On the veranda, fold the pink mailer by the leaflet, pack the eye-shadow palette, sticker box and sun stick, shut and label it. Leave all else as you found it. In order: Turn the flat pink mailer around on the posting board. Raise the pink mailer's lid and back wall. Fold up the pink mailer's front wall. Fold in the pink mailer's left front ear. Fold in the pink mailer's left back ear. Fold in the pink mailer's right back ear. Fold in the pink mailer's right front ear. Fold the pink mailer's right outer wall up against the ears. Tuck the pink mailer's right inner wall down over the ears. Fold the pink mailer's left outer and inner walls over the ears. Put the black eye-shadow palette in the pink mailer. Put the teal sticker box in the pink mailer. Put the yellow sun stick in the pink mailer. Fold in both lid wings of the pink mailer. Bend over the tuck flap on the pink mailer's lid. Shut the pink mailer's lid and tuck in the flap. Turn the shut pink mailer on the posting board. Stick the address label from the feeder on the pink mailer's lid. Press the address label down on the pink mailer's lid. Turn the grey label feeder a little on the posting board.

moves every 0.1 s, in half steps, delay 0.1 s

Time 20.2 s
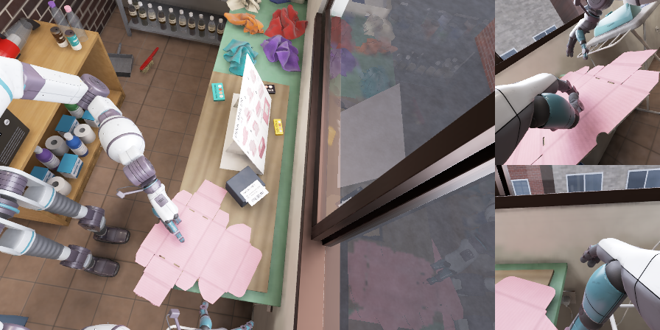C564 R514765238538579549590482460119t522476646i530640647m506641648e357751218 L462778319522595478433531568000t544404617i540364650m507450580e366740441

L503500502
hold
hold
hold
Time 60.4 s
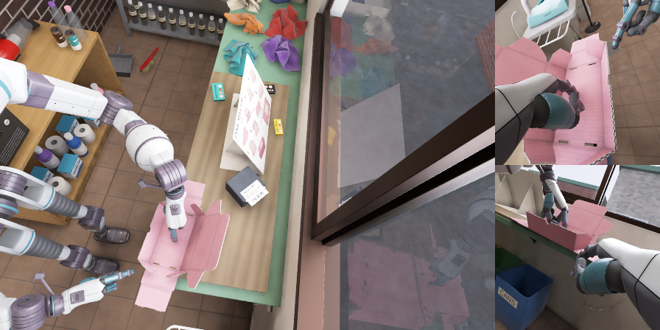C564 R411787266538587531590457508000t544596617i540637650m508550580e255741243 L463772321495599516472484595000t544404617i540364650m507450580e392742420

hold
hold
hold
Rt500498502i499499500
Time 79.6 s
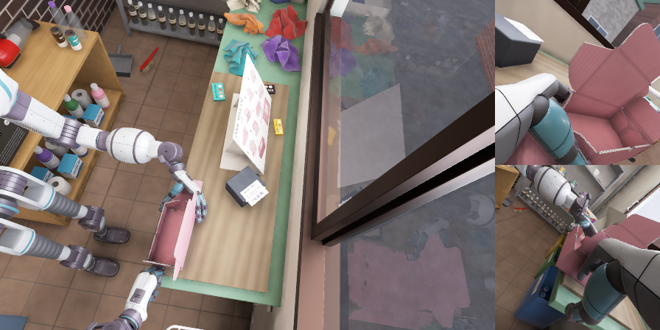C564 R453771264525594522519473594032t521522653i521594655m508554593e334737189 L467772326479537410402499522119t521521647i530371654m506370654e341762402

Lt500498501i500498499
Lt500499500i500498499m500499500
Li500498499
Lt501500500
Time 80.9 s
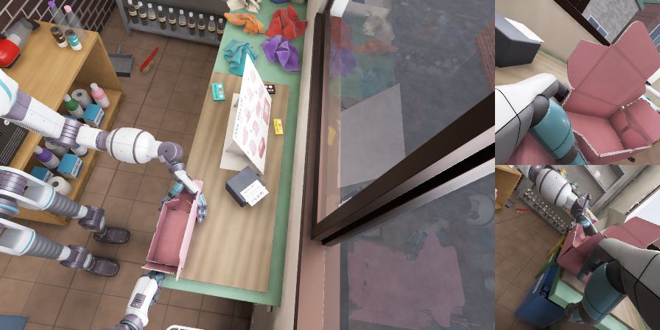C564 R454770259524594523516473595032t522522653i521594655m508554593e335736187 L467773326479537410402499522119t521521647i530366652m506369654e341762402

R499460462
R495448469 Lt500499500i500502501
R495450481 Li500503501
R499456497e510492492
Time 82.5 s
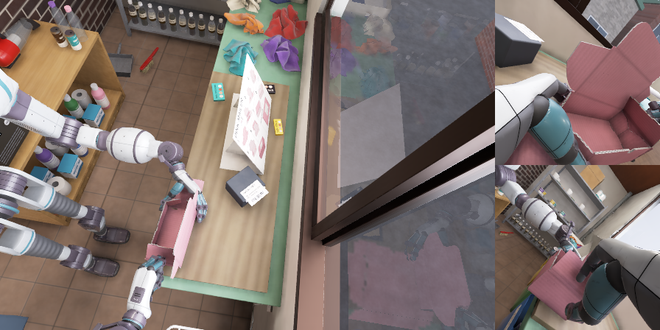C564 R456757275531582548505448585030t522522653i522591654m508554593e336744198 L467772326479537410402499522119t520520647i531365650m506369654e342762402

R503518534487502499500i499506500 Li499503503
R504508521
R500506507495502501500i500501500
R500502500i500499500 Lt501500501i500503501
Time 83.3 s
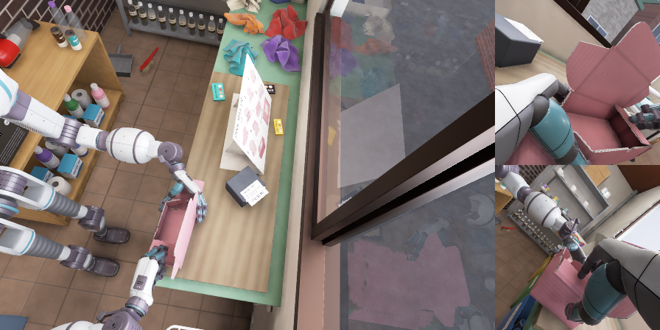C564 R457760280532584543505453588034t522522653i521598655m508554593e338744198 L467773326479537410402499522119t521521648i530367652m506369654e342762402

R499504525468510507500t501513498i502487499m500499496
R498504527465510507500t501521496i502480497
R499506521466510506500t501516497i502485497m500500496
R501508517465510505500t501513498i501492499m500500496 Lt501499500i501499500
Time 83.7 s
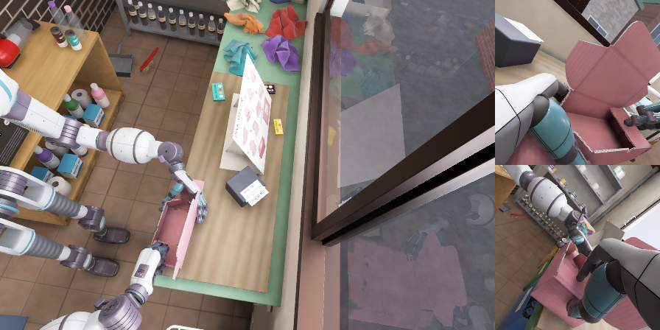C564 R456761283530592525512470595021t521529653i522587654m508553589e343742196 L467773326479537410402499522119t521521647i529369652m506369654e342762402

R504512514464510506500t502509498i500499500m500500496
R503518511465510507500t502508499i499502501m500500496
R503524506470508508500t502508499m500500496
R501532503478506506500t503509499m500500496
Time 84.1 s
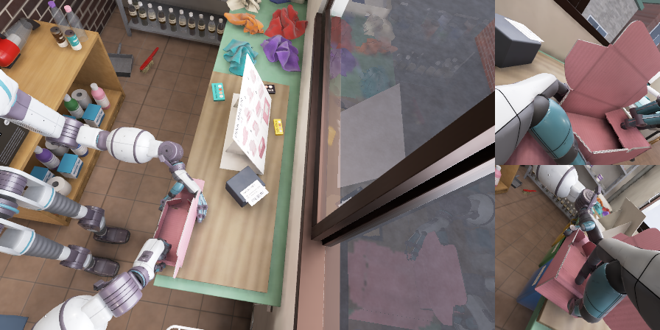C564 R457764284526596497521498598017t520531652i523583653m509554583e353740198 L467772326479537410403499522119t521521647i530367652m506369654e342762402

R501528498486504504500t503513498i501495499m500501497 Li500501501
R499520497i501494498m500502499
R498510496t502516497i501489498 Li500502501
R499506495503498499500t502516496i501490498m500501501
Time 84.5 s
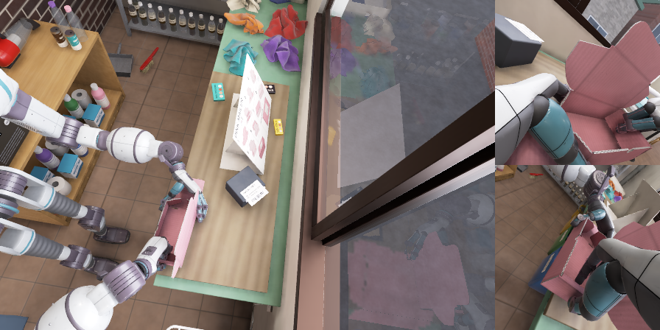C564 R457768283524596488523507597013t522535652i523581653m509555580e355741199 L467772326479537410402499522119t521521647i530365652m506369654e342762402

R499504495t502516496i501490498m500500501 Li500504502
R498504496504498500500t502517496i501490498
R498502496504498500500t502516496i501491498e488504500 Li500505502
R497502494505498499500t503517495i501490497
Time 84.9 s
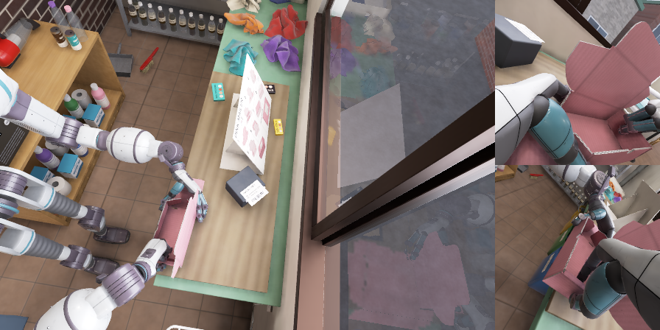C564 R457768281524596489522505597001t521542651i524573652m509555581e353740197 L467772326479537409402499522119t521522647i530366652m506369654e342762402

R497502494507498500500t503518495i501490497
R497502494507498500500t503518495i501490497 Li500504501
R499502495510498499500t503517495i502488496 Lt502498501
R498500492514496496500t504518494i503485495m500500499
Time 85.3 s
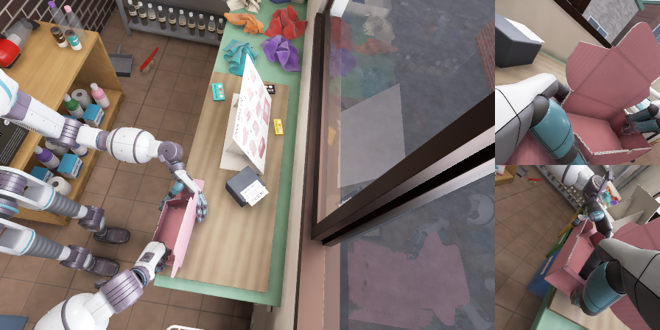C564 R456768280525597494521501598000t522547651i524572653m509555581e350740196 L467772326479537409402499522119t521522647i530369653m506369654e342762402

R497500489518494497500t504519493i503483493 Lt501498501
R495498488523492497500t504520493i503481493 Lt501498501
R495496488526492495500t504519493m500500499 Li501500500
R497496489532492493500t503512496i502487495m500501498 Li500499500
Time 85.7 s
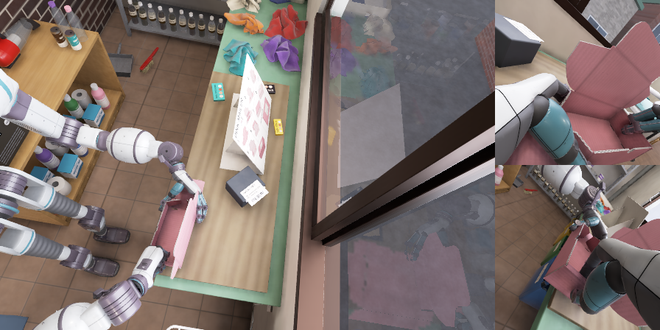C564 R456767278528596508517487598000t522549651i524573653m509555580e344739193 L467772326479537410402499522119t522521647i530370653m506369654e342762402

R499496490532492493500t502504499i501492498 Li500499500
Rt502507498i501489496 Lt500499501
R501500498507498500500t502504499i501491497 Lt499499501
hold
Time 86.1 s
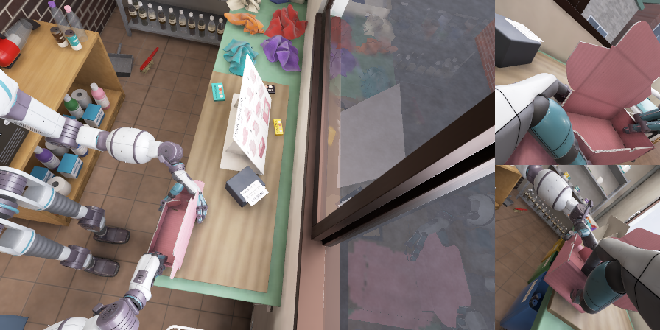C564 R455767278531592524512471595000t522549651i524574654m509556578e339740192 L467772326479537410402499522119t522520648i530367652m506369654e342763402

Rt503505499 Lt499499500
hold
hold
R499508502i501492498 Li499501500
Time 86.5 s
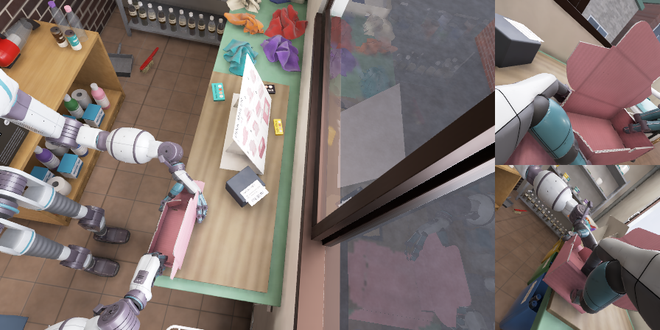C564 R456767278530592525512470595000t522549651i524574654m509556578e339740193 L467772326479537410402499522119t521520648i530367652m506369654e342762402

R499516502t503503500i501494499 Lt499499500
R499522502t502501500i500495498
R499522502
R501524503t502503499i501494498 Lt500500499
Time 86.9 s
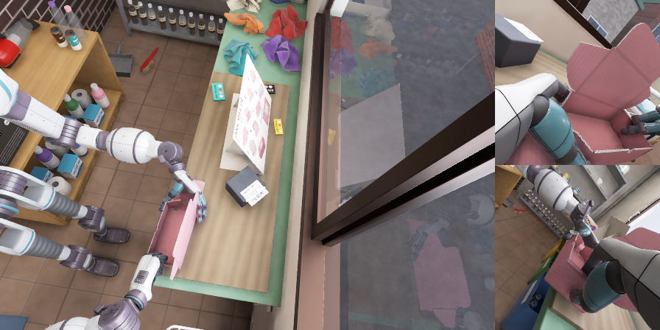C564 R455769278531592525512470595000t523547652i524573654m509556578e339740193 L467772326479537410402499522119t520520647i529368652m506369654e342762402

R499522502t502505499i501494499
R500526500i501493499 Lt501500500
R500530500t499507498i501493498 Li501500500
R501530503i501492498 Lt501500501
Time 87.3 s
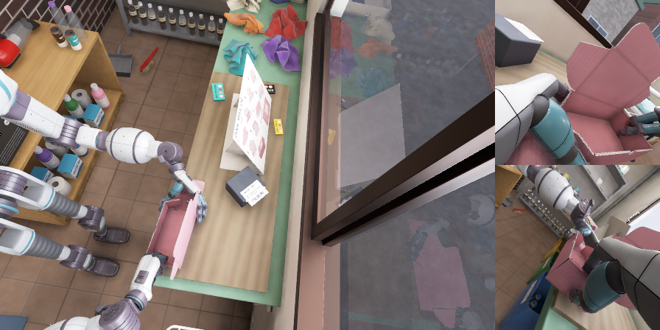C564 R455770278531592525512470595000t523548652i524573654m509557578e338741194 L466773326479537410402499522119t521521647i530367652m506369654e341762402

R501530503i501493498
hold
hold
hold
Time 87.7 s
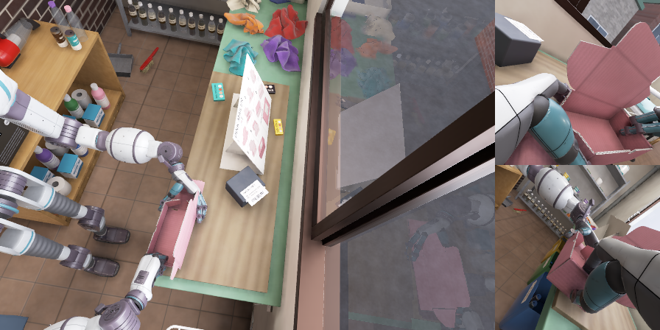C564 R455770278531592525512470595000t522548652i524573654m509557578e338741194 L466773326479537410402499522119t522521647i530367652m506369654e341762402

R501522503t501511497i502489496m500498501 Li499501501
R501514503t501514495i502485494
R501508503
R501502503t501514495m500499500 Li499503501
R501500503 Lt499499500i499504501
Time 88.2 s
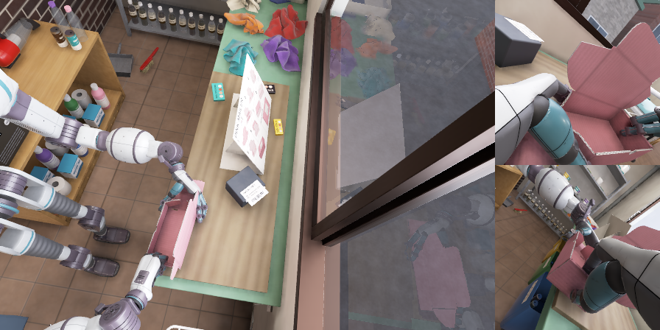C564 R455770278530592525512470595000t522548652i524573654m509556579e338741193 L467773326479537410402499522119t522521647i530366652m506369654e341763402

hold
Li500502501
Rt501513496i502487496
R500506500500500500500t501511497i502489497 Lt500499501
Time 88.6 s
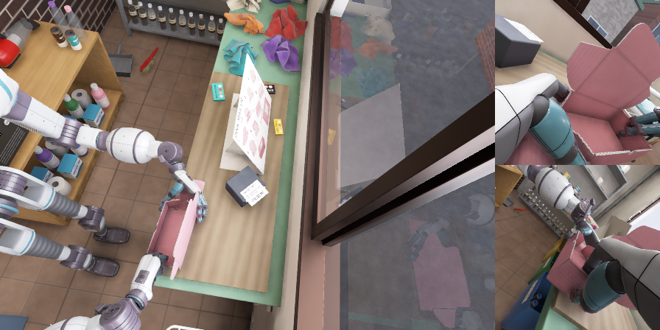C564 R455770278530592525512471595000t522548652i524573654m509556579e339741193 L467772326479537410402499522119t520521647i529367652m506369654e342763402

R499512502t501513496i502487496 Lt501498501i501502501
R499518502t501515495i503485495
R501522503497500501500e498508511
R501528503492502502500t501514495i502485494
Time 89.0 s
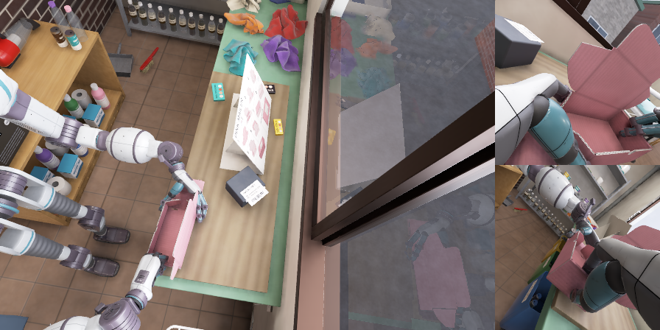C564 R456770278531592524512471595000t522549652i525573654m509556578e339741194 L467772326480537409402499522119t521521647i530367652m506369654e342762402

R500532504486504504500 Li500503501
R501536505483504506500
R501542505477504507500
R503546506474506508500
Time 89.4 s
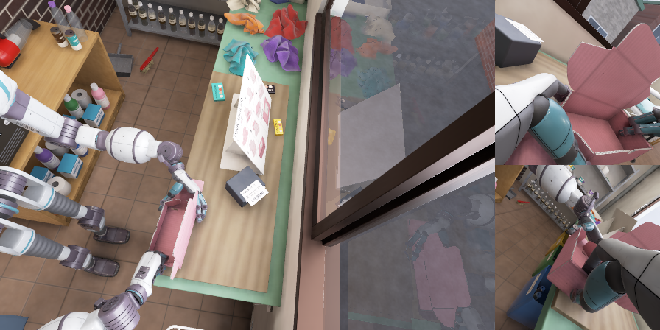C564 R456770278530594513516481597000t522549652i524573654m509556575e342740194 L466772326480537409402499522119t521521647i530368653m506369654e341762402

R502548508475506506500
R502550504483504506500
R502548501
R503538499 Li501501500
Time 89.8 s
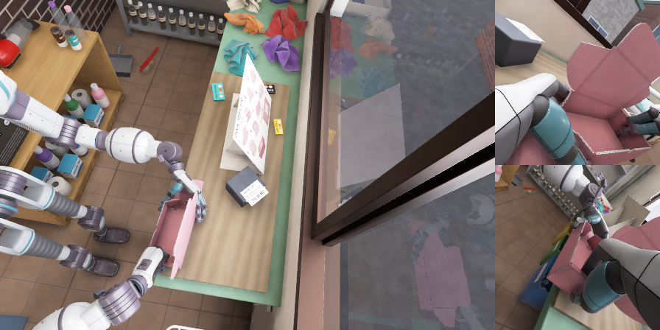C564 R456771279528596502520492598000t521548652i524571653m509556574e345740195 L466773326480537409402499522119t521521647i530368653m506369654e341762402

R501526498
R503516499
R503508499 Lt500499500
R505506499499496502500 L501498498500496500500i500499500
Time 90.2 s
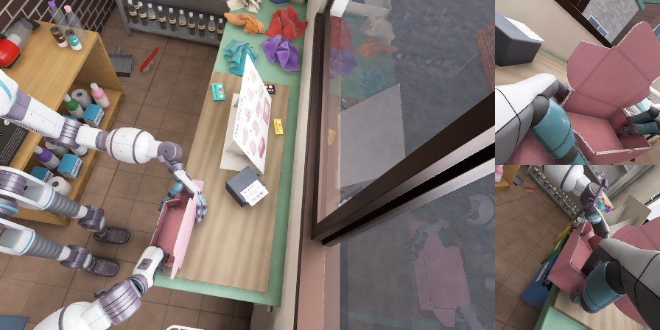C564 R456770279527596502519493598000t522548652i524572653m509556576e346740194 L466773326479537410402499522119t521521647i531369653m506369654e341763402

R510506499499490502500 L496498500500490500500
R511506497499488502500 L490500501500488500500i499499500
R511506497499490502500t501512496i502490497 L490502501500488500500t501500500
R507506500500494500500t500504499i500496499
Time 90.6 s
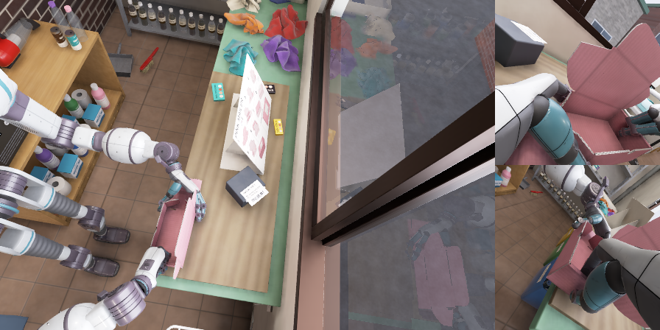C564 R457770278527596503513493599000t522547652i524572653m509556578e348739194 L466772326484537409401499516119t521521647i530366652m506369654e338763401

Rt500499500i500500499m500500499
R499504502i500501500 Lt501499501
R500500500 Li500502500
R500492500t500500499i500501500
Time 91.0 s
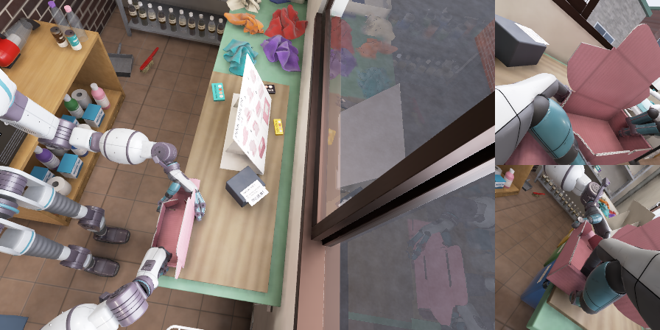C564 R458770278527596504512493599000t522545653i524573654m509555577e350739194 L465772326487537408401499514119t521521647i530367652m506369654e335763400

R498484499t500498500i499503500m500500501
R497484501t500492500i499506500m500501504
R499488502t500490500i499507501m500499505 Li500499500
R500496500t500493501m500499509
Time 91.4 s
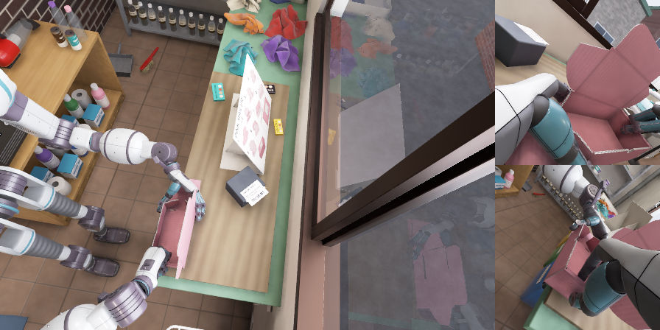C564 R458767279527596504512493599009t522538652i523579654m509556581e351738193 L465772326486537408401499514119t522520648i530368652m506369654e336763400

Rm500499505
Rm500497506 Lt499500500
Rm500498505
hold
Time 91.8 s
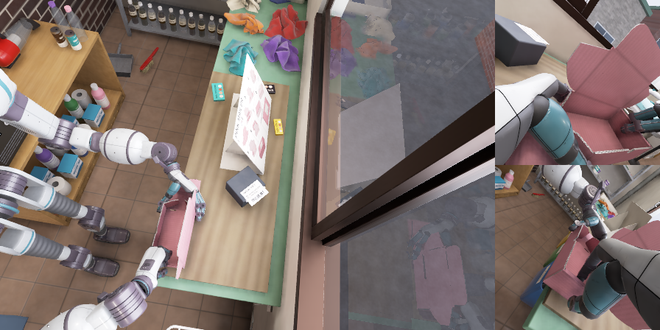C564 R458766278527596504512493599012t521535653i523581654m509552589e351738193 L465772326486537408401499514119t521521647i530367652m506369654e335763400

Li501501501
Rm500501502 L498504499
L498506499
Rm500501502
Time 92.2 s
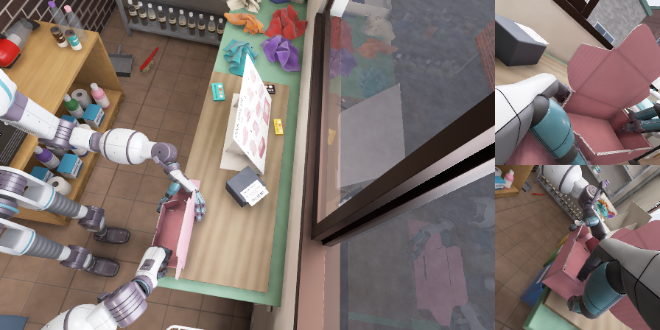C564 R458766278527596504512493599012t521535653i523581654m509553591e351738193 L465772326486537408401499514119t521521647i531367652m506369654e335763400

Rm500501501
Li499501500
hold
R498488499t500496500i499504501 Li499501500
R500462500t500495500i499505501
